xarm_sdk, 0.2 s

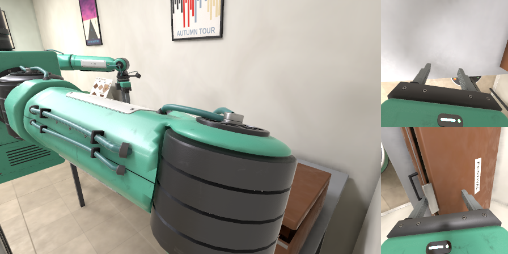R 430 -350 993, 51 -1 -86, 86 -1 51, 86. L 573 339 1072, 0 0 -100, -26 -96 0, 70. Base. Camera -1 -731 1345, 67 65 -35, 69 -72 -1
right.set_servo_cartesian([429.9, -350.3, 993.2, 149.2, 0.2, 89.5])
right.set_gripper_position(664)
left.set_servo_cartesian([573.0, 339.2, 1071.9, -180.0, -0.2, -15.2])
left.set_gripper_position(538)
base.move(0.0, 0.0, 0.0)

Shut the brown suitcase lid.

right.set_servo_cartesian([432.1, -350.2, 975.2, 148.1, 0.3, 89.5])
right.set_gripper_position(686)
left.set_servo_cartesian([573.4, 339.3, 1071.7, -179.9, -0.2, -15.2])
base.move(0.0, 0.2, 0.0)
